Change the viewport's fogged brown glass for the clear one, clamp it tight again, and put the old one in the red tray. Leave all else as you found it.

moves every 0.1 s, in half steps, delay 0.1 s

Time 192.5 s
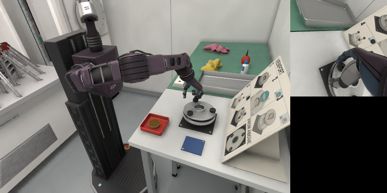C533 R544616421476597499597524506048t512511604i520569605m507575605r491533555l482533549e485550372

R509502453m497490500
R534502486i498491500
R536500539i499491500m500499500
R514502578i500497500
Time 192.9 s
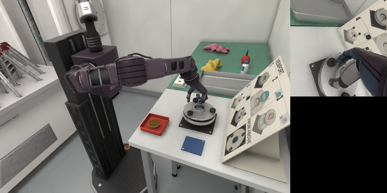C533 R548616417476597499597524505043t512511604i520567605m505566605r491533555l482533549e486552373

R475500570i500500501m501502500
R451498531
R464498483i500501500
R492500457
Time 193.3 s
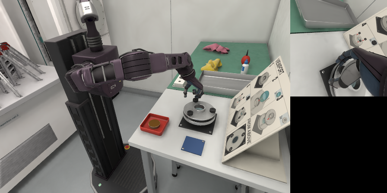C533 R542616425476597499597524505045t512511604i520567606m507570606r491533555l482533549e486550375

R504500442
R498502433m497494499
R511502452m496489499
R533502485i497491500
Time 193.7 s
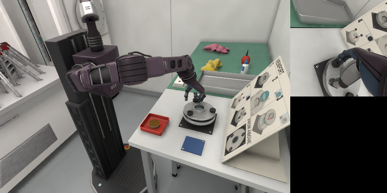C533 R544616415476597499597524505047t512511604i521574605m506568605r491533555l482533549e483551369

R534500540i498491500m499499500
R514502578i500498500
R477500569e512480535
R452498533m500501500
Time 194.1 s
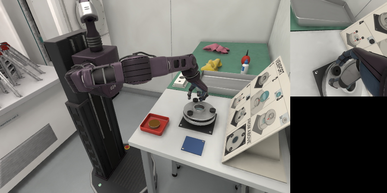C533 R547616425475597499597525505043t512511604i520566605m505567605r491533555l482533549e488551377

R464498486i500501500
R494498458
R504502442m499497500
R497502432m497494500
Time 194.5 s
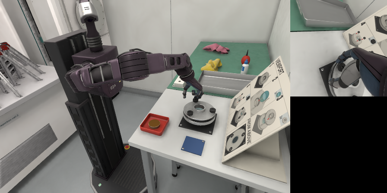C533 R544616421476597499597524506048t512511604i520569605m507575605r491533555l482533549e485550373

R509502453m498490499
R533502485i497491500
R535500541i498491500m500499500
R514500578i500498500
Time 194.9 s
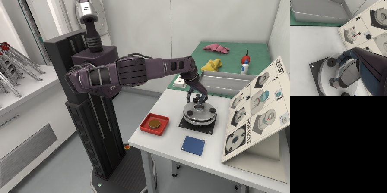C533 R548616416476597499597524505043t512511604i519567605m505566605r491533555l482533549e486552373

R475500570
R451500531i501501500m500501500
R465500485m500501500
R494498458i500501500
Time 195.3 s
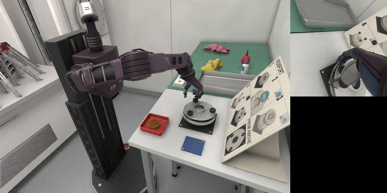C533 R542616424476597499597524506045t512511604i520567605m508571605r491533555l482533549e486550375

R504500442
R497502432
R511502452m497490499
R534502479i497491500m498493499
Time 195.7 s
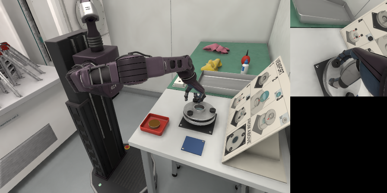C533 R544616415476597499597524505047t512511604i521574605m505568605r491533555l482533549e483551369

R539500505i498491500m500498500
Ri500498500
Rm500502500
R498498501
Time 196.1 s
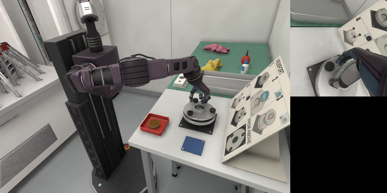C533 R549616415475597499597525505043t512511604i520567605m505566605r491533555l482533549e486553372

Rm500501500
R497498521e505490514
R493500558
R480500574
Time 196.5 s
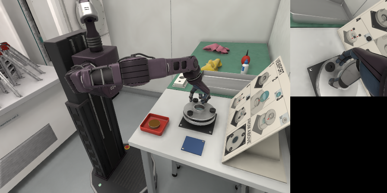C533 R549616419476597499597524505043t512511604i520567605m505568605r491533555l482533549e487552375

R458500553
R455498509
R480498470
R500500450
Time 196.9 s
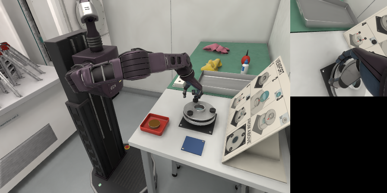C533 R543616423476597499597524506046t512511604i520567605m508573605r491533555l482533549e486549375

R499502435m498495500
R501502441m497491499
R522502468m498490499
R538502513i497490501m499497500
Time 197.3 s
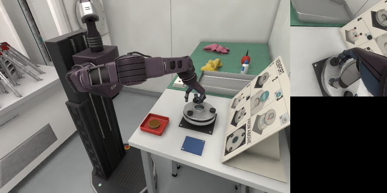C533 R545616415476597499597524506045t512511604i521571605m506567605r491533555l482533549e484551370

R528500563m500500501
R495500578i500499500m500502500
R460498551i500501500e501476516
R454498507m500501500
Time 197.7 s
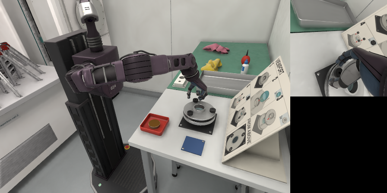C533 R546616425476597498597525505043t512511604i520567605m505567605r491533555l482533549e488550377

R479500469i500501500
R500502450
R499502435
R500504442m497491499
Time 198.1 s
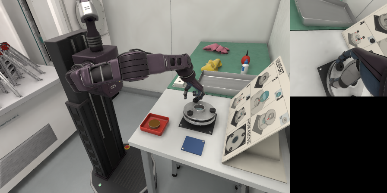C533 R544616419476597499597524506050t512511604i522573605m506574606r491533555l482533549e484549372

R522502468i498494500m498490499
R538502513i498490500m499497500
R528500563m499500500
R495502578i500499500m500502500
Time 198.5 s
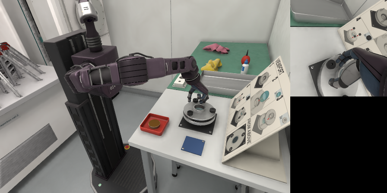C533 R548617421475597499597525505042t512511604i520566605m505566605r491533555l482533549e487552375

R460498551i500501500m501502500
R454498507
R479498469
R500500450e483498471
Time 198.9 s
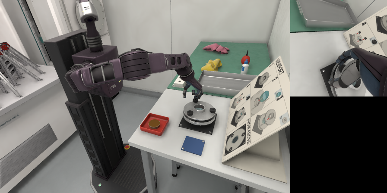C533 R543616424476597499597524506046t512511604i520567605m508572605r491533555l482533549e486549375

R499502435m498495500
R501502441m497491499
R522502468m497490499
R538502513i498490500m499497499
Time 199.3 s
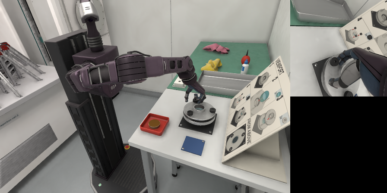C533 R545616414476597499597524505045t512511604i520570605m506567605r491533555l482533549e484550370

R528500563m499500500
R495502578i500499500m500502500
R460500551i500501500
R453498505
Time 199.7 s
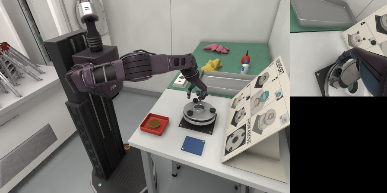C533 R546617426475597498597525505043t512511604i520567605m505567605r491533555l482533549e488550378

R479498469
R500500450m500499500
R499502435m498495500
R500502442m497490500
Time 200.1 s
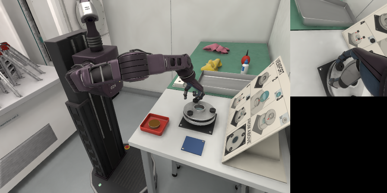C533 R544616419476597499597524506050t512511604i522573605m506574605r491533555l482533549e485550372

R522502468m498490500
R538502513i498490500m500497500
R528500563m500501500e535502558
R494502577i500499500e521484549
